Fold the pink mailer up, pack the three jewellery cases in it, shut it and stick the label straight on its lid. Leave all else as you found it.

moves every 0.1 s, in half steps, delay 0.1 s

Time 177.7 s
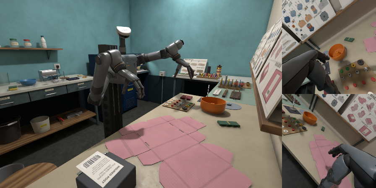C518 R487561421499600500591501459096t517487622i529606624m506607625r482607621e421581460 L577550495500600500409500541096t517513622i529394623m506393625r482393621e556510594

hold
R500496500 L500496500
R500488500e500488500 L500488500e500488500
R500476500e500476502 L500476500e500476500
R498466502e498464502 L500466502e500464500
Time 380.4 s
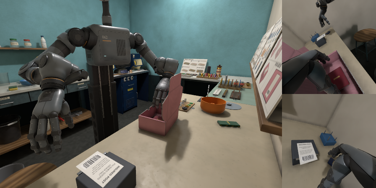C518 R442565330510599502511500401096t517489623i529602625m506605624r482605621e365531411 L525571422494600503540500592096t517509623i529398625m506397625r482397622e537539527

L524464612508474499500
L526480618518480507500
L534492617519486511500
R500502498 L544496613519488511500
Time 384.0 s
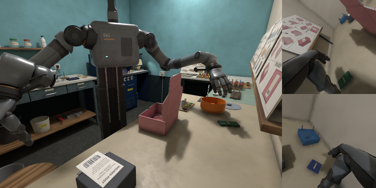C518 R421565308510599499488500401096t517489623i529602625m506605624r482605621e364531404 L607560426525594477518519596096t517509623i529398625m506397625r482397622e550531530

hold
R511534485500498500500t500502501i500498500m500496500r500497500 L511530483508500507500t500494501i500504500m500503500r500502499 B500500500
R520568471t500503501i500496500m500495500r500495500 L522560470513500515500t500492501i499506500m500508500r501507499
R525582466500496500500t500504501i500497500m500495500 L529572462515500517500m500510500r501509500
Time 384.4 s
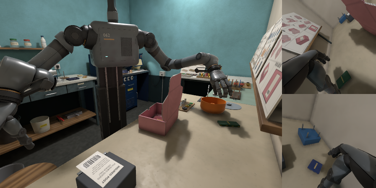C518 R422570306511599499489500401095t517490623i528600626m506603624r482603621e365532404 L608564424521596480518516597091t517506623i528400625m506399625r483399621e552531528

R527580466t500505501i500500499m500496500r500496500 L529572464517500517500t500496500i500505500m500505500r500505500
R522576470498496500500t500504500i500502498r500497500 L525570466517500515500t500501500i500501500m500499500r500504500
R518570475 L522566468515500515500t500495501i500504501m500501500
R513562483 L520564469513500513500t500499500i500502500m500502500
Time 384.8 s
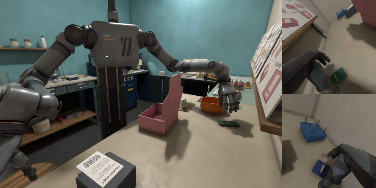C518 R427587299510599499492500400085t517496624i528595626m506598624r483598621e373537400 L614581416508599493516506598081t517502624i528405625m506405625r483407621e560532514

R509552489t500502500i500504499m500499500 L518562473511500511500t500496500m500501500
R502544494t499500500i500501500 L513554483507500509500t500491500i500505500m500502500
R500538500t500499500 L507544492t500483500i499510500m500505499
R498522502t500499500 L502538498t500501500i500501500m500501500
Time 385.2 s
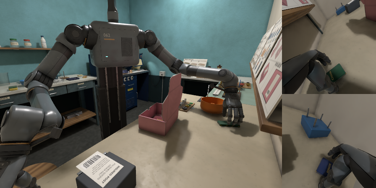C518 R429599297510599499492500400085t517497624i528598625m506597624r483598621e379540399 L617594412499600500516500599070t517494624i528410625m506407625r483407621e564532499

L500534500t500508499i500496500
Rm500501501 L500520500
Rm500500501 L500506498
L500504500502500500500
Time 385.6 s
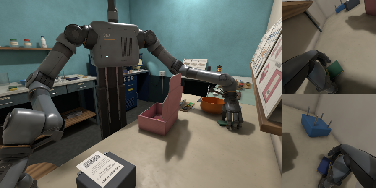C518 R429600297510599498492499400085t517496624i528598625m506597624r483598621e380541399 L618599412500600499516501599074t517498624i528408625m506408625r483407621e563534496

hold
Rt500503500i500498500m500497500r500497500 Lt500497500i500501500m500503500r500503500
Rt500509500i499492500m500491500r501492500 Lt500491500i499507500m500509500r501509500
Rt500512500i499489500m500488500r501488500 Lt500487500i499510499m500512500r501512500
Rt500512500i499489500m500487501r501488500 Lt500488500i499510499m500512500r501512500
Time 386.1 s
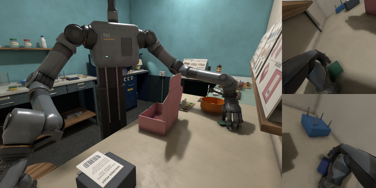C518 R429600297510599498492499400076t517501624i528593625m506596624r483592621e380541399 L618599411500600500516500599066t517494624i527412625m506411624r484413621e563534496

Rt500511500i499489500m500487501r501488500 Lt500489500i499511500m500512500r501512500
Rt500511500i499489500m500488500r501488500 Lt500490500i499512500m500512500r501512500
Rt500510500i499489500m500488500r501489500 Lt500491500i499512500m500512500r501511500
Rt500497500i500501500m500488500r500501500 Lt500502500i499505500m500504500r500501500
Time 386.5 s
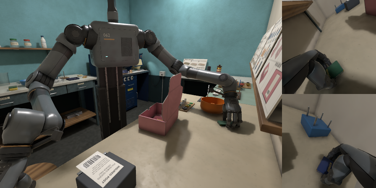C518 R429600297510599498492498400053t517512624i527580625m506583625r485579621e380541399 L618599411500600500516500599042t517483624i526424625m506425625r485427621e563534496

Rt500502500i500498500m500502500r500499500 Lt500494499i500500499m500499500r500501500
Rt500511499i500495499m500503500r500498499 Lt500486497i500503499m500499499
Rt501520497i499490498m500501499 L500504502t501480497i500506499m500501499r500502499
Rm500498500 Lt501482497m500503499r500503499
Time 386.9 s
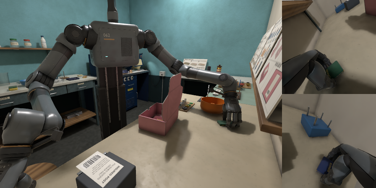C518 R429600297510599498492499400052t517512624i526579625m506581624r485579621e380541399 L618599412500600500516500599042t517482623i526424624m506425624r485427621e563534496

Rt501520497i499488498m500495499 Lt501482497i499511499m500507499
Rm500495500 Li499511498r500503499
hold
Lt501481496
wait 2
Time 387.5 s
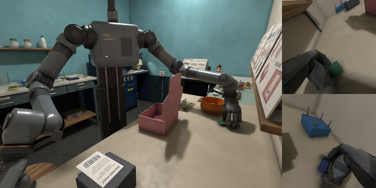C518 R429600297510599498492499400050t517514623i527580625m506580624r485579621e380541399 L618599412500600500516500599040t517482623i526425625m506426625r485427621e563534496

R500476502e486488493 L500474500
R500442502 L500440500
R500410500502498500500 L500410500
R497398508502496500500 L494398506498500502500
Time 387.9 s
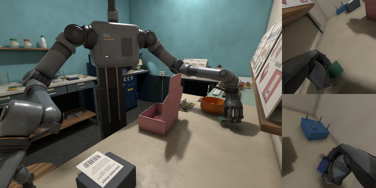C518 R429592297510599499492500400050t517513623i527580625m506580624r485579621e377539398 L618591411500600500516500599040t517482623i526425625m506426625r485427621e564533498

R494402528500482500500 L481396519494500506500
R491420547500468500500 L464406533491498511500
R488442559500460500500 L444420550485498517500
R485462563502456500500 L438436556483500519500
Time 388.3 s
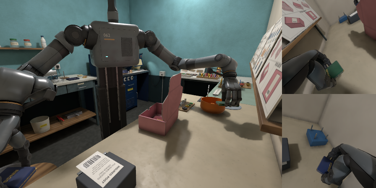C518 R428572304510599500509499400050t517513623i527580625m506580624r485579621e368532400 L612569416495600495515506599040t517482623i526425625m506426625r485427621e565528508

R485470565502456500500 L459464537489500511500
R487474565500456498500
R489476563500454500500 L500502498
R489476563502454500500
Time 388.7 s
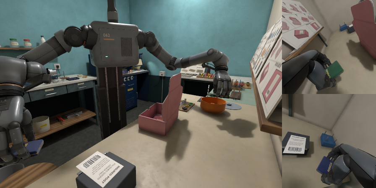C518 R425566319510599504541499409050t517513623i527580625m506580624r485579621e355523408 L604562422489599488514514598040t517482623i526425625m506426625r485427621e560529519

R489474565502454500500 L500500502500500502500
R487476563500458500500
R491484537500474500500e483472517
R497494512e494486504
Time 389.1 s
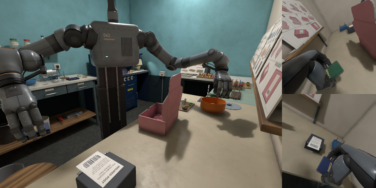C518 R423560332508600506568499426050t517513623i527580625m506580624r485579621e347513416 L604562423488598488514514598040t517482623i526425625m506426625r485427621e560529519

Re498496498
R500502498
L500500500 B499500501
B493500509
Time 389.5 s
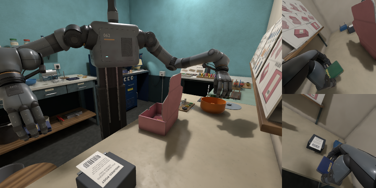C518 R423560332507599507569500428050t517513623i527580625m506580624r485579621e346512416 L604563422487598488514514598040t517482623i526425625m506426625r485427621e560529519

B482500523
R500498504 B469499540
L497496512 B459498554
R499494510 L497494514 B451497564
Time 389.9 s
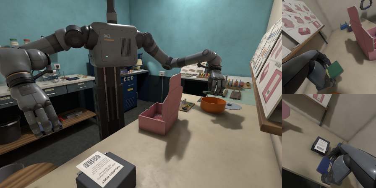C518 R430561338507599508575500434050t517513623i527580625m506580624r485579621e346512416 L603563443488599488506513599040t517482623i526425625m506426625r485427621e553529532

B447497567
B446497567
B449497564
B455497557
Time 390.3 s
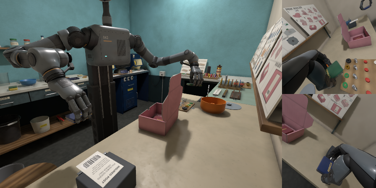C518 R446560357505600509587500450050t517513623i527580625m506580624r485579621e348512414 L593563496491598485485514598040t517482623i526425625m506426625r485427621e527529570

B464498545
B475499528
R502502494 L505502492 B487499512
R501504492 L505502488
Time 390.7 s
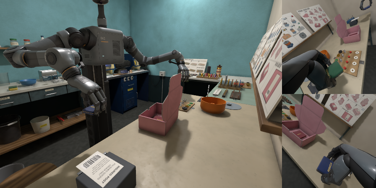C518 R453560369504600509592500462050t517513623i527580625m506580624r485579621e350512413 L582562526494598483473515595040t517482623i526425625m506426625r485427621e503529594

hold
hold
hold
hold
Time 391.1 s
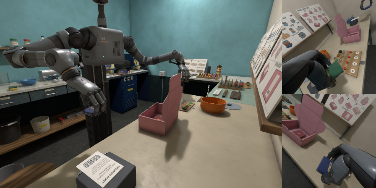C518 R453560368504599510592500461050t517513623i527580625m506580624r485579621e349512414 L583563523493598484474514595040t517482623i526425625m506426625r485427621e503529594

hold
hold
hold
hold
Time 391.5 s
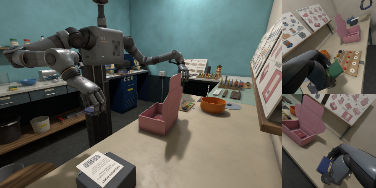C518 R453560368504599509592500461050t517513623i527580625m506580624r485579621e349512414 L582562524493598484473514595040t517482623i526425625m506426625r485427621e503529595

R534506527500480500500 L471498462502510498500 B500500500
R571512551500460500500 L441498424506522496500
R584514554500454500500 L434498407508526497500
R584516554500452500500 L435500405508524497500
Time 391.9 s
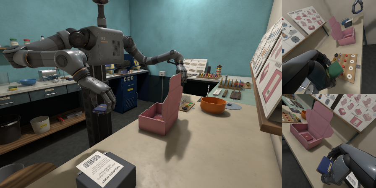C518 R462562376502599510598500480050t517513623i527580625m506580624r485579621e354512409 L574562514494599488484511598040t517482623i526425625m506426625r485427621e503529594

R584514558500452500500 L432500409506524496500
R584512562500452498500 L432498411506524496500
R584512560500452498500 L432496411506524496500
R584514558500454498500 L432496411506526496500
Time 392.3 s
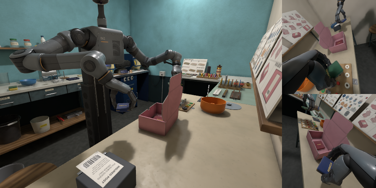C518 R481565388498599510599501516050t517513623i527580625m506580624r485579621e370516399 L559562493495600495502505600040t517482623i526425625m506426625r485427621e508531588

R584514558500454498500 L432498409506526498500
R582514558500452500500 L438498415506522498500
R582514558500452500500 L462498449502514498500
R582512560500454498500
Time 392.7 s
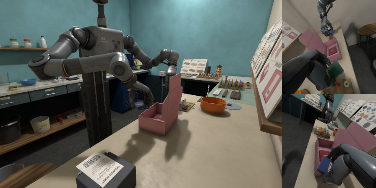C518 R499569400494599509586501551050t517513623i527580625m506580624r485579621e392522395 L545562475496600501520500598040t517482623i526425625m506426625r485427621e516532577

R584512562500454498500
R582514560498456498500
R573530551498460498500
R559546540500466500500
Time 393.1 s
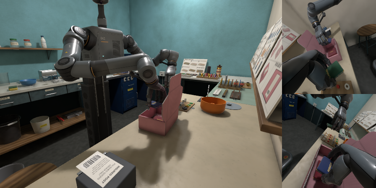C518 R518573413492599507563500577050t517513623i527580625m506580624r485579621e418525397 L545562475497600500521500598040t517482623i526425625m506426625r485427621e516532575

R534562523500480500500 L498500498
R513568509 L498500500
R500560502
R498548500
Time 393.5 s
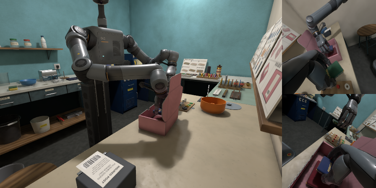C518 R524587418490599506553500585050t517513623i527580625m506580624r485579621e433527404 L545562475496600500521501598040t517482623i526425625m506426625r485427621e516533575

R500538498
R500530498
R500518500
hold
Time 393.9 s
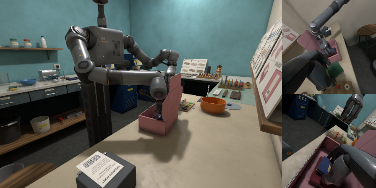C518 R524595418491599506553500585050t517513623i527580625m506580624r485579621e434529407 L545562474497600500521501598040t517482623i526425625m506426625r485427621e516533575

hold
Rt502519498
Rt502514498i499490499m500497499r500497500
Rt501505500i500497500m500499500r500499500
Rt500499500i500501500m500501500r500501500
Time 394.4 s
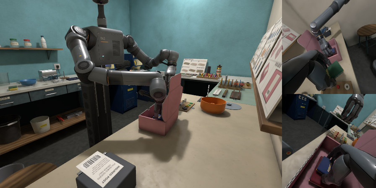C518 R524595418491599506553500585050t517513624i527580624m506580624r485579621e434529407 L545562475497600500521501598040t517482623i526425625m506426625r485427621e516533575

Ri500501500m500502500r500502500
Rt499499500i500502500m500503500r500503500
Rt500498500i500503500m500503500r500503500
Rt500494500i501506500m500507501r499506500
Rm500508501 Lt502481497m500507498r500502500
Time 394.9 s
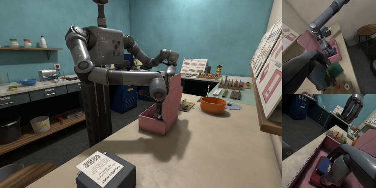C518 R524595417491599505553500585055t517511624i527582625m506582624r484582621e434529407 L545562474497600500521501598040t517482623i526425625m506426625r485427621e516533575

Rt500496500m500508501r500504500
Rt500499500
Rm500499500
hold
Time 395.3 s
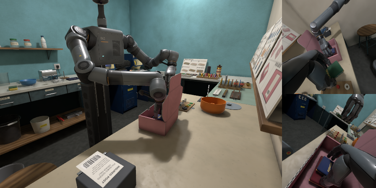C518 R524595417491599505553500585067t517506624i527587625m506590625r484587621e434529407 L545562475497600500521501598040t517482624i526425624m506426624r485427621e516533575

R500494500
R498466500
R498434500
R498420500
R494422496
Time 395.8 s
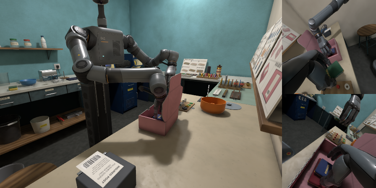C518 R524588417491599505553500585066t517506624i527587625m506588625r484587621e432528405 L545562475496600500521501598040t517482624i526425624m506426624r485427621e516533575

R478434474500504498500
R457450451498510496500 L497500492
R440468436496514496500 L483506455500506498500
R433478427496514496500e422486470 L468514415500512498500
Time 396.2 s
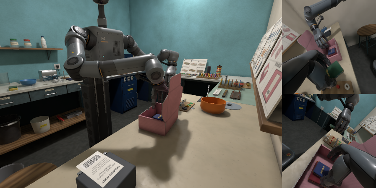C518 R520573412493600504556500583066t517506624i527587625m506588625r484587621e424524399 L545562474496600500521501598040t517482624i526425624m506426624r485427621e516533575

R433484421496514496500e422484474 L461516397500514498500
R435486421496516496500e423484482 L463516395500514498500
R435486425496516496500 L463516397498514498500
R439486431496514496500 L463516399498514498500
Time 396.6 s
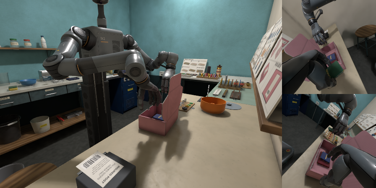C518 R505569395498600502566500575066t517506624i527587625m506588625r484587621e407521394 L537566453497600501531500595040t517482624i526425624m506426624r485427621e521535558

R461490459498508498500 L461516399498514498500
R487496485 L461516397498514498500
R500500498500500500500 L465524401498514498500t502481496i500509499
L470532412498512498500
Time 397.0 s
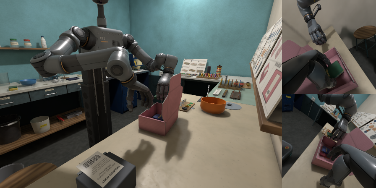C518 R496566385500600500571500571065t517506624i527587625m506588625r484587621e397519393 L529570431499600501541499591040t517482624i526425624m506426624r485427621e522534537

L480550442498508498500
L488564475496504498500
L496560494
L500550500498500500500
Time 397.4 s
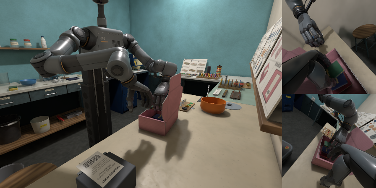C518 R496567385500600500571500571065t517506624i527587625m506588625r484587621e397519393 L524580417500600501547499588040t518482624i526425625m506426624r485427621e518534524

L502540502
L500530500
L498516500
hold
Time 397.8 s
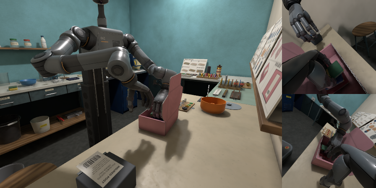C518 R496567386500600500571500571065t517506624i527587625m506588625r484587621e397519393 L524590417500600500547500588040t518482624i526425625m506426624r485427621e516536523

hold
hold
Lt500486498i500507499m500505499r500502500
Lt500495500i500503500m500502500r500501500
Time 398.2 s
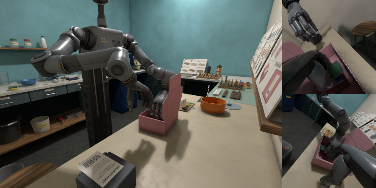C518 R496566386500600500571500571065t517506624i527587625m506588625r484587621e397519393 L524590418500600500547500588040t518482624i526425625m506426624r485427621e516536523

L500500500t500501500i500499500m500499500r500499500
Lt500501500m500499500r500498500
Lt500501500i500498500m500498500r500497500
Lt500502500i500497500m500497500r500497500
Lt500505500i501494500m500494500r499493500
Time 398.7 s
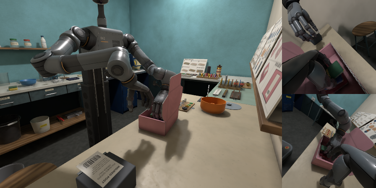C518 R496566386500600500571500571065t517506624i527587625m506588625r484587621e397519393 L524590417500600500547500588045t517484624i526423625m506424625r485425621e516536523

Lt500506500m500494500r499493500
Lt500504500
Li500499500
hold
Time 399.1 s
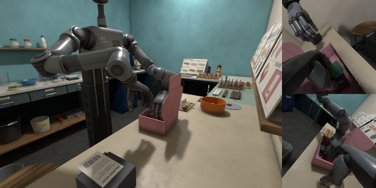C518 R496566386500600500571500571065t517506624i527587625m506588625r484587621e397519393 L524590417500600500547500588056t517490624i527417625m506418625r484417621e516536523

hold
L500494500
L500466500t499499500
L500438500
L500424504500498500500
L501422510500492500500
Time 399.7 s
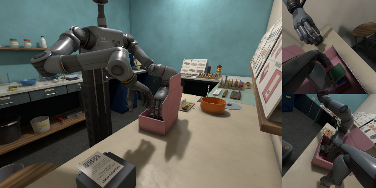C518 R496567385500600500571500571065t517506624i527587625m506588625r484587621e397519393 L524583417500600500547500588055t517489624i527417625m506418625r484417621e517535524

L500424522496480502500
L502428534494468502500
L501434540494462502500
L501440542494458504500
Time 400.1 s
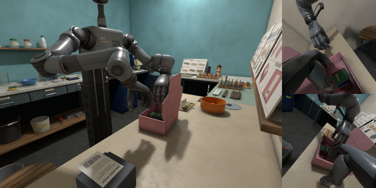C518 R496567385500600500571500571065t517506624i527587625m506588625r484587621e397519393 L524566422500600497534503594055t516489624i527417625m506418625r484417621e520535531

L499444542494458504500e483524545
L499446540494462502500e481522535
L500468524496478502500
R500500500
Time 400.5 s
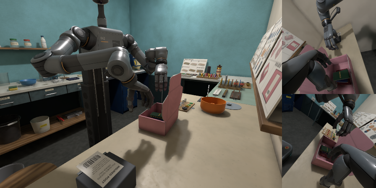C518 R496567386500600500571500571065t517506624i527587625m506588625r484587621e397519393 L524553431500600491503509600055t516489624i527417625m506418625r484417621e517540541

L500500500502500500500
L500500498
hold
R502500504500498500500t500503500i500497500m500497500r500497500 L496494504498498498500t500498500i500502500m500503500r500503500
